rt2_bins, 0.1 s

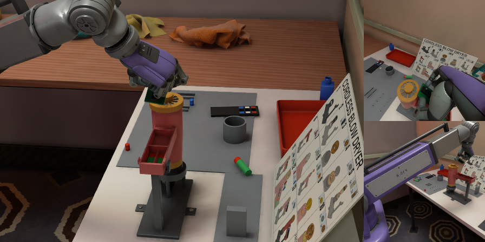R 663 106 274, -21 35 -91, 96 22 -14, 11, tips 17 25 104, 17 70 105, 7 32 70, -8 29 64, -17 31 56. Base. Camera 1076 -865 795, -31 82 -49, 94 33 -4

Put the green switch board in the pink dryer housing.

0 129 126 116 128 128 128 255 128 128 128 128 128 128 128 128 128 128 128 128 128 128 128 128 128 128
